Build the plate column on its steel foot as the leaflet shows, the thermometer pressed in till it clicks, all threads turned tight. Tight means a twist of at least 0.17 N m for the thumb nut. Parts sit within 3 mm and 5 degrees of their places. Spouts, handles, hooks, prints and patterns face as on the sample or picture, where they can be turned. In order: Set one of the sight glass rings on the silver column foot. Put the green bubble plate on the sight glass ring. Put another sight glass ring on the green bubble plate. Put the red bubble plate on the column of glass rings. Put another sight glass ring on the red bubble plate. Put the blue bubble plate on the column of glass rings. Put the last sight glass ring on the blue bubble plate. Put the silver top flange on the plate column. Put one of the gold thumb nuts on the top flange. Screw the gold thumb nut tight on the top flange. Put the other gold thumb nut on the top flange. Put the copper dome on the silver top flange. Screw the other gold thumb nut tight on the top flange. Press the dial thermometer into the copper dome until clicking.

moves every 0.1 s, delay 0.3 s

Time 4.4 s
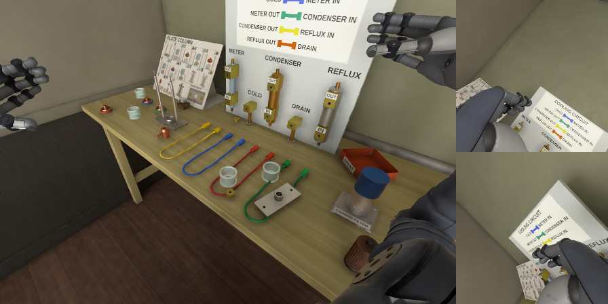C538 R554517341411500546545479587096t515488623i521606624m504606625r487607622l472604602e594602310 L423533326594496535533541415096t515512623i521394624m504394625r487393622l472396602e396612244 E466538

hold
R500499500 L500499500
R500496500e500496500 L500496500e500496500
R500491500e500492500 L500492500e500491500
R500487499e499488500 L500487499e500487499
R500484499e499484500 L500484499e500484499
R500481500e500481500 L500480500e500481500
R500477500e502477500 L500477500e499478501
R500474500e504473501 L500474500e498476502
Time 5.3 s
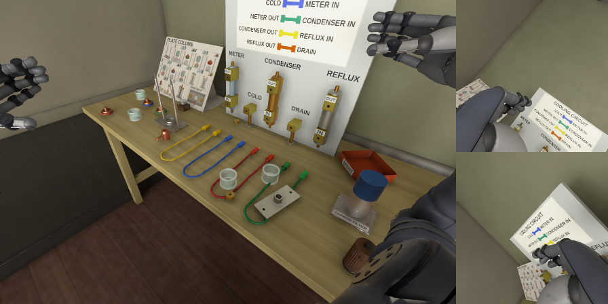C538 R554516341411500546545479587096t515488623i521606624m504606625r487607622l472604602e594601310 L423533325594496535533541415096t515512623i521394624m504394625r487393622l472396602e396612244 E466538

R500476499e502476501 L500477500e499478501
R500478500e500478501 L500479500e500479501
R500479500e500480500 L500480500e500480500
R500481500e499481499 L500480500e500481500
R500481500e499481500 L500480499e500481500
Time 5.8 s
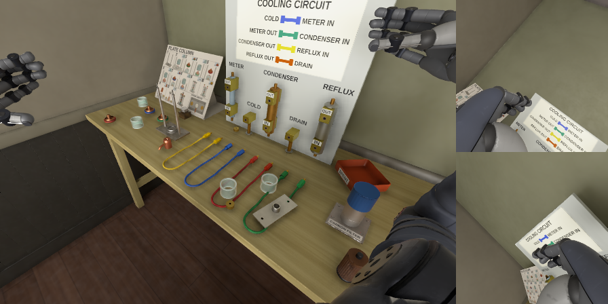C538 R554515341411501546545479587096t515488623i521606624m504606625r487607622l472604602e595599311 L423531326594496535533541415096t515512623i521394624m504394625r487393622l472396602e396611245 E466538

R500481500e499481500 L500481499e501481500
R500480499e500480500 L500480500e500480500
R500480499e500480500 L500480500e500480500
R500480500e500481500 L500481500e500480500
R500481500e499481499 L500481500e500481499
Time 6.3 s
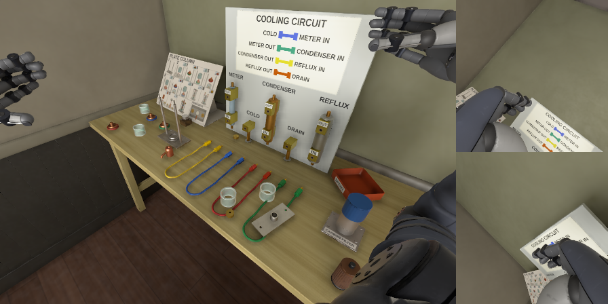C538 R554515342411501546545479587096t515488623i521606624m504606625r487607622l472604602e595600311 L423531325594496535533541415096t515512623i521394624m504394625r487393622l472396602e396611245 E466538

R500480500e500480500 L500479500e500479500
R500479500e500480500 L500479500e500480500
R500478500e501479500 L500479500e500479500
R500480500e500480500 L500480500e500480500
R500481499e499481500 L499481499e500481500
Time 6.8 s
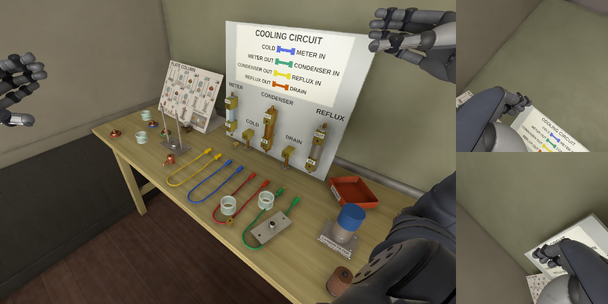C538 R554515341411501546545479587096t515488623i521606624m504606625r487607622l472604602e595600311 L423531326594496535533541415096t515512623i521394624m504394625r487393622l472396602e396611245 E466538

R500480500e500480500 L499480499e500480500
R499480500e500480500 L500480500e500480500
R499480500e500480500 L500480500e500480500
R500480499e500480500 L500480500e500480500
R500480500e500480500 L500480500e500480500
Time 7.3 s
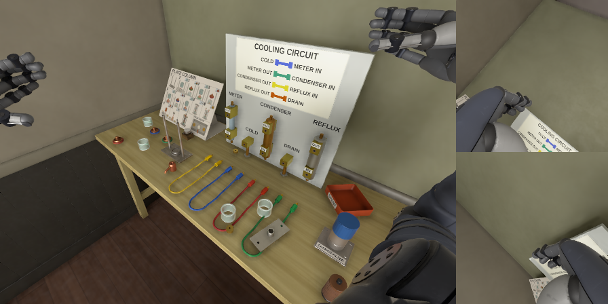C538 R554515341411500546545479587096t515488623i521606624m504606625r487607622l472604602e595599311 L423531325594496535533541415096t515512623i521394624m504394625r487393622l472396602e396611245 E466538

R500481500e499481500 L500481500e500481500
R500480500e500481500 L500481500e500481500
R500480499e500480500 L500480500e500481500
R500481499e499481499 L500481499e501481499
R500480500e499481499 L500480499e501480499
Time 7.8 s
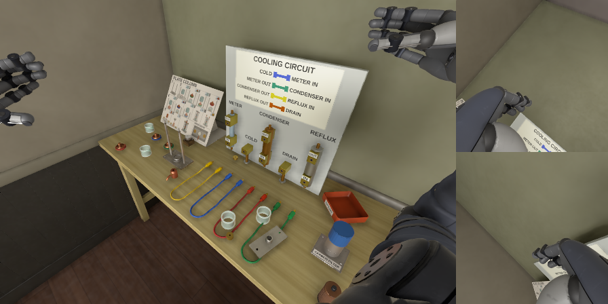C538 R554515341411501546545479587096t515488623i521606624m504606625r487607622l472604602e595599311 L423531326594496535533541415096t515512623i521394624m504394625r487393622l472396602e396611245 E466538

R500480500e499481500 L500480500e501480499
R500482500e498483499 L500482500e501481499
R500486500e497487499 L500486500e502485498
R500491500e498491499 L500490500e501490499
R500495500e499495500 L500495500e500495499
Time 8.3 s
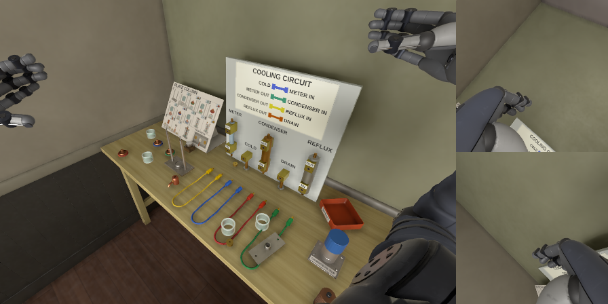C538 R554515341411500546545479587096t515488623i521606624m504606625r487607622l472604602e595600311 L423531326594496535533541415096t515512623i521394624m504394625r487393622l472396602e396611245 E466538

hold
hold
hold
R500499499
hold
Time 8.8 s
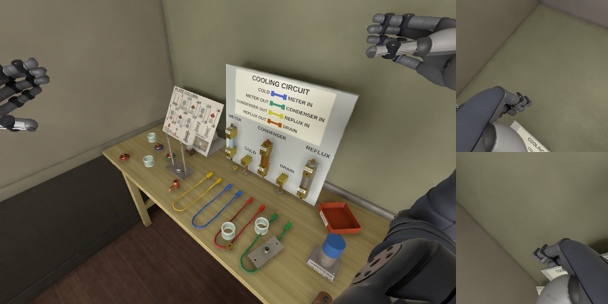C538 R554517342411501546545479587096t515488623i521606624m504606625r487607622l472604602e594602310 L423533326594496535533541415096t515512623i521394624m504394625r487393622l472396602e397612244 E466538

B501500500
B506500502
B513500504
B520500506
B526500507
B533500510
B539500512
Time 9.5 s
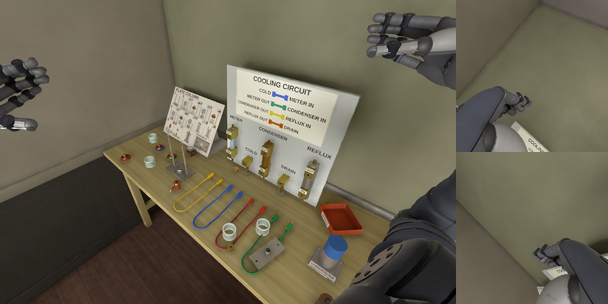C538 R554517341411500546545479587096t515488623i521606624m504606625r487607622l472604602e593602311 L423533326594496535533541415096t515512623i521394624m504394625r487393622l472396602e396612245 E466538

B545501513
B550501514
B555501515
B560501515
B563501517
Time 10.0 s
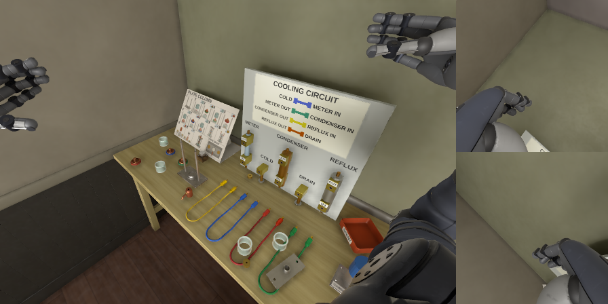C538 R554517341411500546545479587096t515488623i521606624m504606625r487607622l472604602e593602311 L423533326594496535533541415096t515512623i521394624m504394625r487393622l472396602e396612244 E466538

B566501518
B569501519
B571501520
R498500501 L498500500 B572501520
B572502520
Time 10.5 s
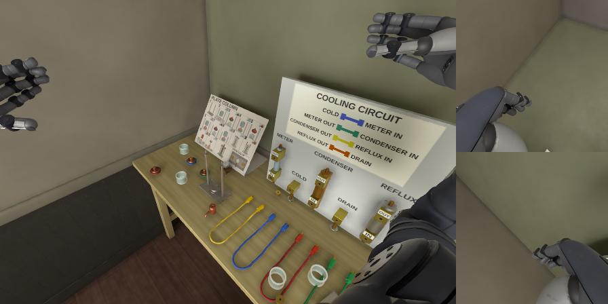C538 R554517341411500546545479587096t515488623i521606624m504606625r487607622l472604602e594602310 L423533326594496535533541415096t515512623i521394624m504394625r487393622l472396602e396612244 E466538

B571502520
B570501519
B569501517
B567501519
L501500500 B564501519
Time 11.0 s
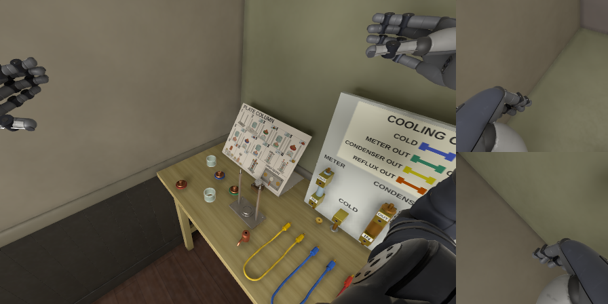C538 R553517341411501546545479587096t515488623i521606624m504606625r487607622l472604602e594602310 L423533325594496535533541415096t515512623i521394624m504394625r487393622l472396602e396612244 E466538

R500499499 B560501517
B556501515
B551501514
B546501512
B540501510
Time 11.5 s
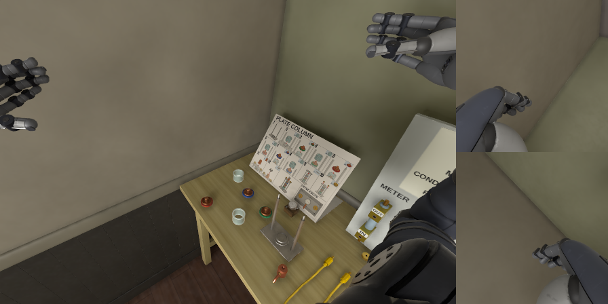C538 R554517341411501546545479587096t515488623i521606624m504606625r487607622l472604602e594602310 L423533326594496535533541415096t515512623i521394624m504394625r487393622l472396602e397612243 E466538

B534501508
B528501507
B521500505
B514500502
B507500502
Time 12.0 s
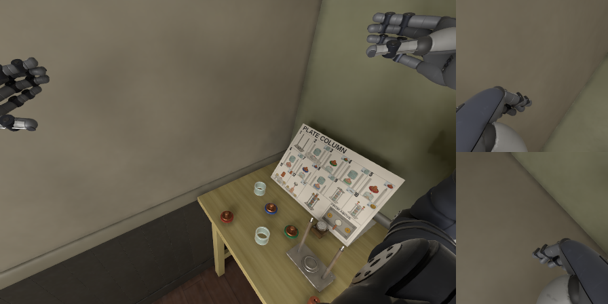C538 R554517341411501546545479587096t515488623i521606624m504606625r487607622l472604602e594601310 L423533326594496535533541415096t515512623i521394624m504394625r487393622l472396602e397612243 E466538

B502500500
B500500493
B501500484
B503500475
R501501501 B504500466
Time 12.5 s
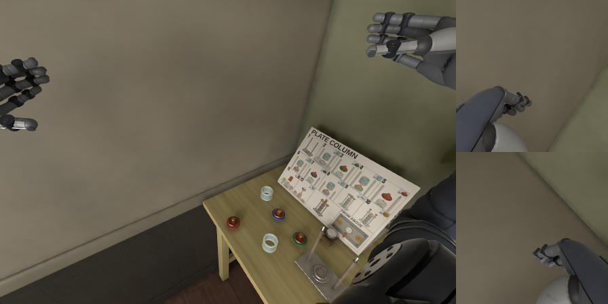C538 R554517341411501546545479587096t515488623i521606624m504606625r487607622l472604602e594602310 L423533326594496535533541415096t515512623i521394624m504394625r487393622l472396602e397612244 E466538

B505500458
L502500501 B506500451
B507500445
B507500438
B507500433
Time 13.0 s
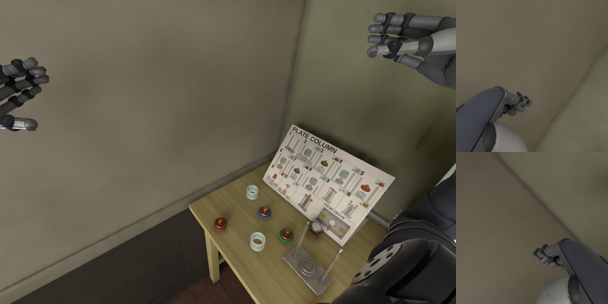C538 R554517341411501546545479587096t515488623i521606624m504606625r487607622l472604602e594602310 L423533326594496535534541415096t515512623i521394624m504394625r487393622l472396602e397612244 E466538

R501500500 B508500428
L501499500 B509500424
B509500420
B509500418
B510500417
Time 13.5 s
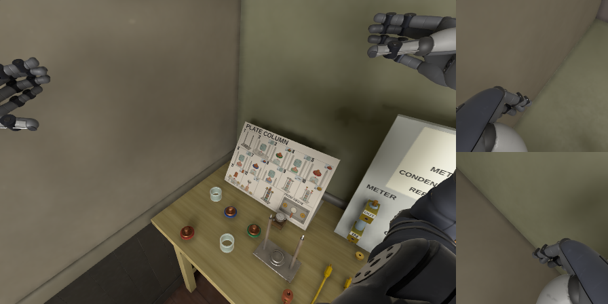C538 R554517341411501546545479587096t515488623i521606624m504606625r487607622l472604602e594602310 L423533326594496535533541415096t515512623i521394624m504394625r487393622l472396602e397612244 E466538

B510500416
B510500416
B509499418
B509500420
B509500423
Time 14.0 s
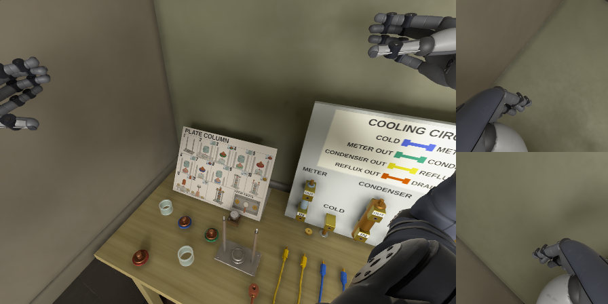C538 R554517341411500546545479587096t515488623i521606624m504606625r487607622l472604602e594602310 L424533326594496535533541415096t515512623i521394624m504394625r487393622l472396602e397612244 E466538

B509500427
B508500432
B507500438
B506500444
B506500451
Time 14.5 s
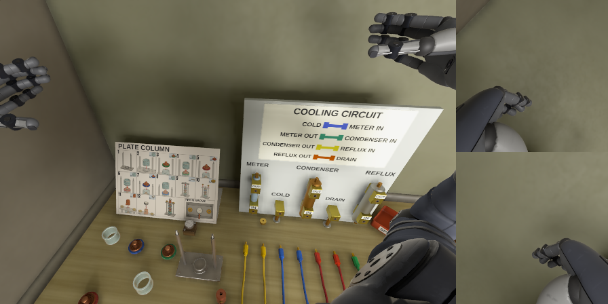C538 R554517341411500546545479587096t515488623i521606624m504606625r487607622l472604602e594602310 L424533326594496535533541415096t515512623i521394624m504394625r487393622l472396602e396612244 E466538

B505500459
R498500500 L499500499 B504500467
L498500499 B503500476
B502500484
R499499500 L498500498 B501500493
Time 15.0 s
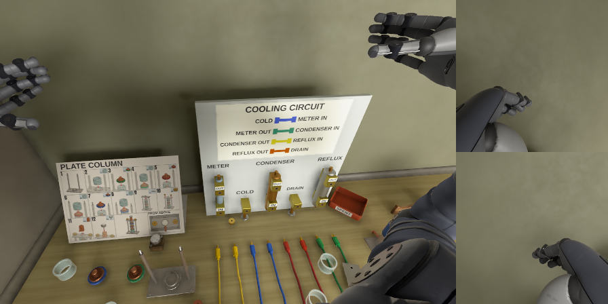C538 R554517341411500546545479587096t515488623i521606624m504606625r487607622l472604602e594602310 L424533326594496535533541415096t515512623i521394624m504394625r487393622l472396602e396612244 E466538

hold
hold
hold
hold
hold
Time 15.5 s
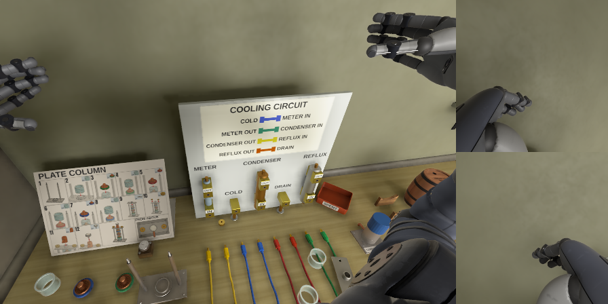C538 R554517341411500546545479587096t515488623i521606624m504606625r487607622l472604602e594602310 L423533325594496535533541415096t515512623i521394624m504394625r487393622l472396602e396612244 E466538

hold
hold
hold
Li501500500r500513502l500503502
Li502500500m501500500r501546492l502524507
Li502500500m502500500r502560468l506556494
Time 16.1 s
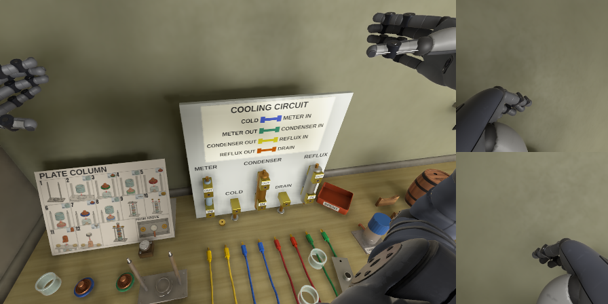C538 R554517341411500546545479587096t515488623i521606624m504606625r487607622l472604602e594602310 L423533325594496535533541415096t515512623i521394624m504394625r487393622l472396602e396612244 E466538

Lr502547450l507560465
Lr502519457l504536454
Lr501504477l501507468
Ll500499487
Ll500499496
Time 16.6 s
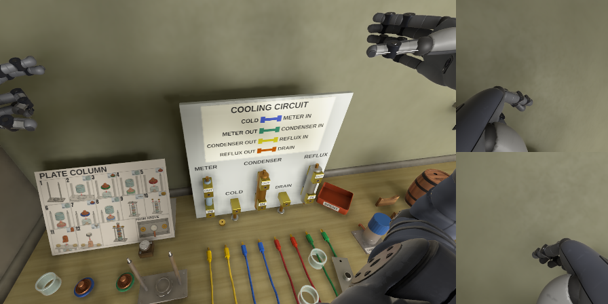C538 R554517341411500546545479587096t515488623i521606624m504606625r487607622l472604602e594602310 L423533325594496535533541415096t515512623i523395624m506394625r490459581l479460583e396612244 E466538

Lr500500498l501500498
Ri501500500r500487501l500497502 Ll501500498
Ri502500500m501500500r500460494l502476507
Ri502500500m502500500r502440468l506444494 Ll500500499
Rm502500500r503451451l507440465
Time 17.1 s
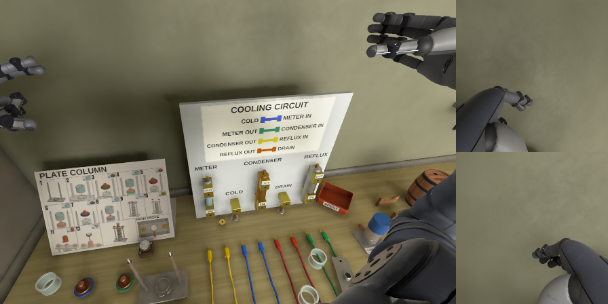C538 R554517341411500546545479587096t515488623i521606624m504606625r487606622l472604602e594602310 L423533325594496535533541415096t515512623i523394624m506394625r490460566l479461561e396612244 E466538

Rr503478455l504465454
Rl501493468
Rl500501487
Rr500500497l501500495
Rl501500497 E510512
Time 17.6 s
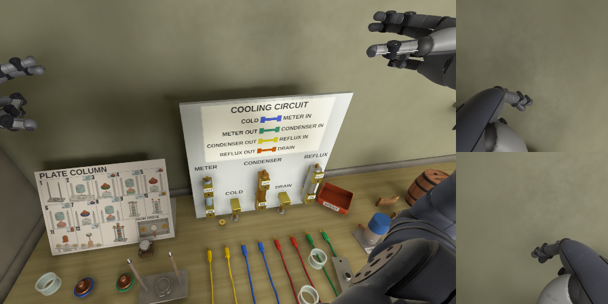C538 R554517341411500546545479587096t515488623i523606624m506606625r490540571l478538568e594602310 L423533325594496535533541415096t515512623i523394624m506394625r490460566l479461560e396612244 E466538

E531537
E554564
E566580
E561573
E540548
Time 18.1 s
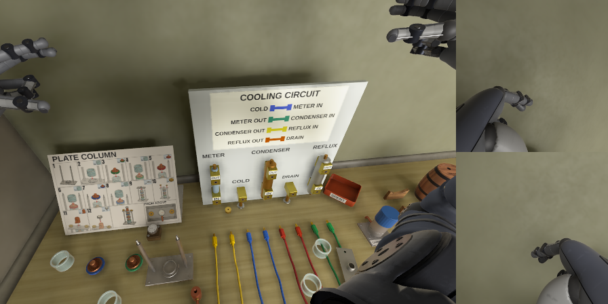C543 R561515338415500552551479583096t515488623i523606624m506606625r490540566l479539560e599600304 L430531331596496528527541413096t515512623i523394624m506394625r490460566l479461560e398611251 E470542

hold
hold
hold
hold
hold
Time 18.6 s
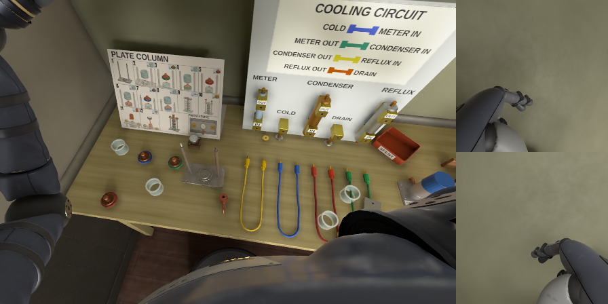C559 R585510321430500571570479569096t515488623i523606624m506606625r490540566l479539560e614594279 L456526346600496504506541409096t515512623i523394624m506394625r490460566l479461560e406605277 E484559

hold
L499511497502498507500t500495501i500508501m500505500
L497523494503496514500t500488501i500515501m500512500
L494534490504495517500t500488501i500514500m500512500
L493541488504495517500t500489500i501504500m500511500
L492546487503495516500t500495500i501502500m500505500
L491548487503496516500t500497500i500503500m500501500
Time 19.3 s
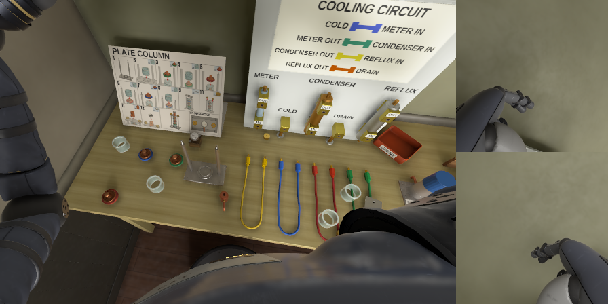C560 R586510321430500572570479568096t515488623i523606624m506606625r490540566l479539560e614594279 L456531345600506507504544410090t515506624i523404626m506400625r490460566l479461560e403606275 E485560

L491549488503496516500t500490500i499507500m500504499r500499499l500499499
L490549489502496515500t500499500i500501500m500502500r500499500l500499500
L490549490501496515500i500498500
L489549492501496515500r500500501l500501501
L489549493501496515500e498509469
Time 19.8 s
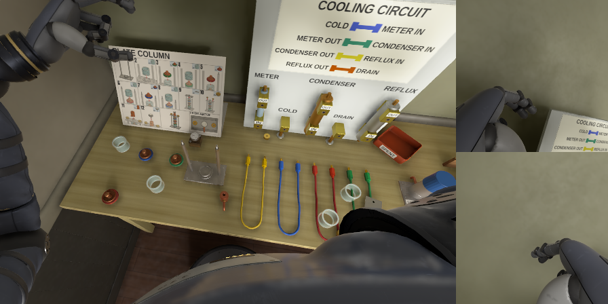C560 R586509321430500572570479568096t515488623i523606624m506606625r490540566l479539560e614594279 L451557339592535517497550413068t515494624i523413625m506410625r490460565l479461559e395613258 E485560

L489549493501496515500e499509470
L490549493501496515500
L489550494501496515500
L489550495500496515500
L489550495500495515500
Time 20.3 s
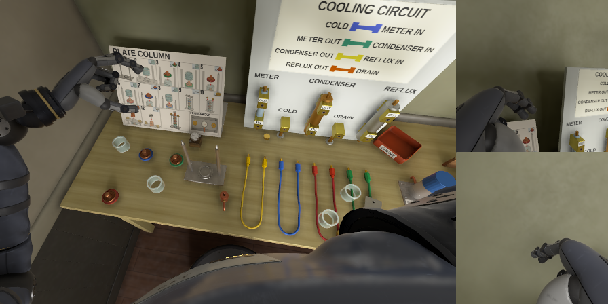C560 R586510321430500572570479568096t515488623i523606624m506606625r490540566l479539560e614594279 L445585335577558525490550414069t515495624i523411625m506411625r490460566l478461560e393618240 E485560

L489550494500495516500
L489550494499495516500
L490550493499495516500e507504479
L491550492499495517500e511506480
L492549492499495517500e513507481
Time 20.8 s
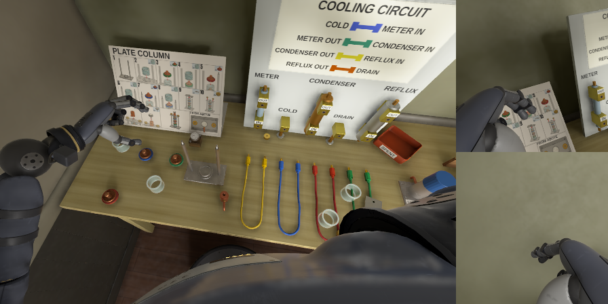C560 R586509321430501572570479568096t515488623i523606624m506606625r490540566l479539560e614594279 L438613332555577532484547413069t515495624i523411625m506411625r490460566l478461560e392620225 E485560

L492550491498495517500e515507482
L493551490498495517500e520509483
L494551490498495518500
L496551490497495518500
L498549491497494517500
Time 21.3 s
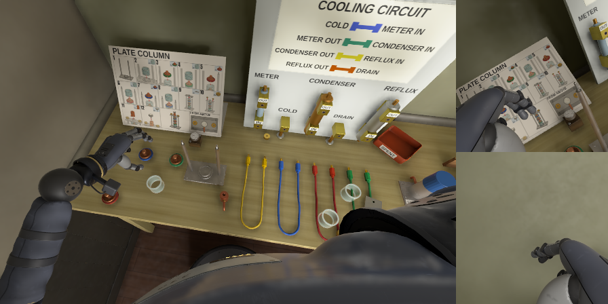C560 R586509321430500572570479568096t515488623i523606624m506606625r490540566l479539560e614594279 L432638329529590534479540411069t515495624i523411625m506411625r490460566l478461560e398623215 E485560

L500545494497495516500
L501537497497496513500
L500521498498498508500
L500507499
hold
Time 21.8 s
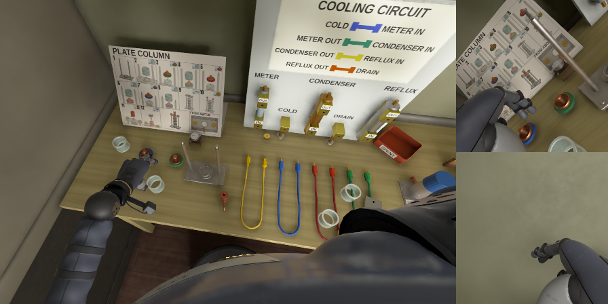C560 R586509321430500572570479568096t515488623i523606624m506606625r490540566l479539560e614594279 L429668323493595530476528407069t515495624i523411625m506411625r490460566l478461560e413629208 E485560

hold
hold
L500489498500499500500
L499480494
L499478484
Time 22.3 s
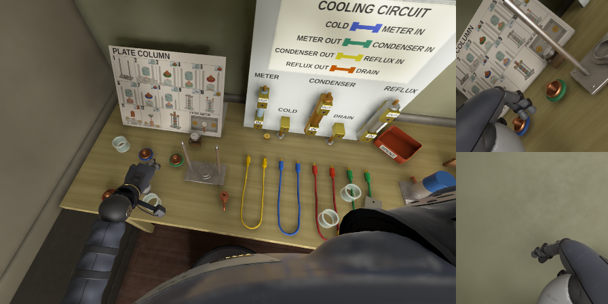C560 R586509321430501572570479568096t515488623i523606624m506606625r490540566l479539560e614594279 L429674323486595528476524406069t515495624i523411625m506411625r490460566l478461560e418631208 E485560

L498484474
L499498468
L500511467
L500519477
L500520488
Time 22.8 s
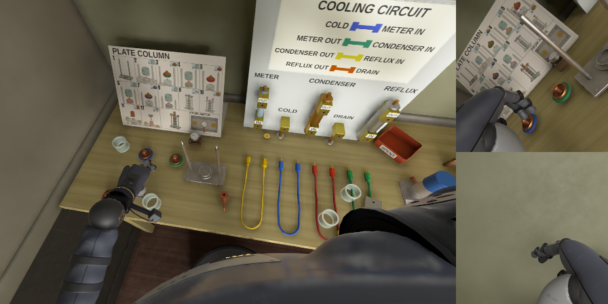C560 R586510321430500572570479568096t515488623i523606624m506606625r490540566l479539560e614594279 L428666316485595528477524406069t515495624i523411625m506411625r490460566l478461560e417629201 E485560

L500513496
L500505499
L500501500
hold
L500501500
